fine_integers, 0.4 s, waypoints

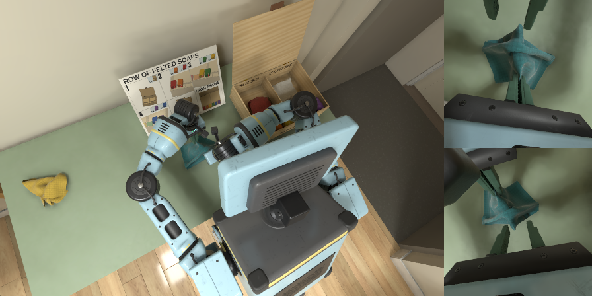R 439 33 934, 32 2 -95, 8 -100 1, 36. L 532 73 900, -27 -2 -96, -9 100 1, 4. Base. Camera 225 214 1868, 22 -23 -95, -48 -87 10
43924,3267,93366,-30909,-1207,-5059,3635,53181,7270,89965,1288,-28685,69,350,0,0,0

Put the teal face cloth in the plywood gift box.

44584,4025,92491,-30746,-1173,-5770,3635,53179,7266,89967,1290,-28683,78,364,0,-9,0
